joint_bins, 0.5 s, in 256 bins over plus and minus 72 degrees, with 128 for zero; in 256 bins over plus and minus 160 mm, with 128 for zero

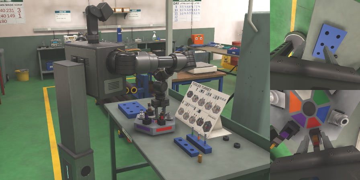R joints 88 14 -117 105 -64 -9 -71, 449 -120 109, 0 0 -100, 94 -35 0, 40. L joints 108 54 -121 110 -72 5 -142, 470 401 232, 0 0 -100, 96 -27 0, 58. Torso joints 901. Base. Camera -721 -1260 751, 62 74 -27, 76 -65 -2

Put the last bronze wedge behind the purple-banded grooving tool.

140 138 134 145 120 136 143 93 128 128 128 128 128 128 128 133 128 128 128 128
